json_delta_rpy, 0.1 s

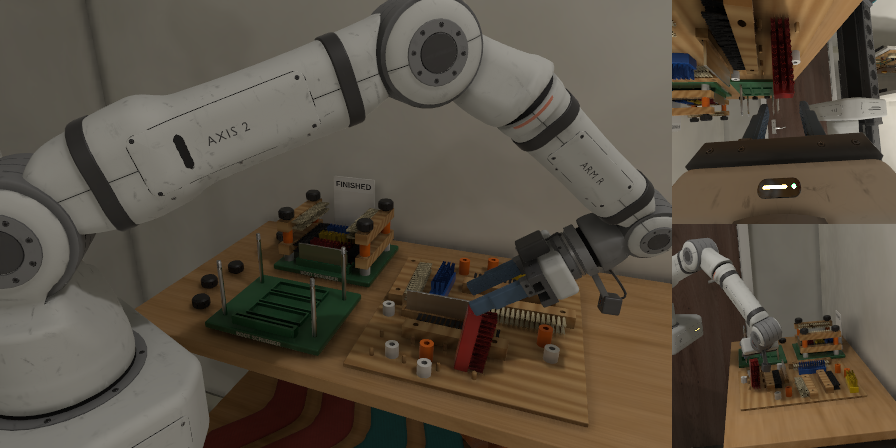R 530 -218 131, -46 70 -54, -84 -55 -1, 44. Camera -41 -498 491, 66 65 -38, 69 -72 -2

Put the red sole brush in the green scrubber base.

{"arm": {"position": {"x": 0.0, "y": 0.0, "z": -3.6}, "rotation": {"roll": 0.0, "pitch": 0.1, "yaw": -0.8}}}
